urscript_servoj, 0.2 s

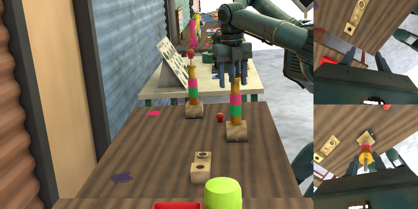R joints 135 17 -115 112 -51 69 103, 347 -26 970, 0 1 -100, -43 -91 -1, 42. L joints 135 67 -108 115 -64 104 -21, 356 301 1035, 1 0 -100, -94 -34 -1, 58. Torso joints 291. Base. Camera 362 1486 1339, 19 -94 -29, -98 -17 -10
servoj([2.3529, 0.2976, -2.0088, 1.9472, -0.8930, 1.2024, 1.7896]) # right
rq_move(158) # right
servoj([2.3628, 1.1684, -1.8837, 2.0156, -1.1240, 1.8167, -0.3742]) # left
rq_move(120) # left
set_torso([0.291])
set_base([0.000, 0.000, 0.0000])

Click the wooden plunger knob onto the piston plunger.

servoj([2.4401, 0.2466, -2.1041, 1.9425, -0.7966, 1.1426, 2.1605]) # right
rq_move(182) # right
servoj([2.3643, 1.1663, -1.8824, 2.0129, -1.1216, 1.8189, -0.3741]) # left
set_torso([0.290])
set_base([0.000, 0.000, 0.0001])
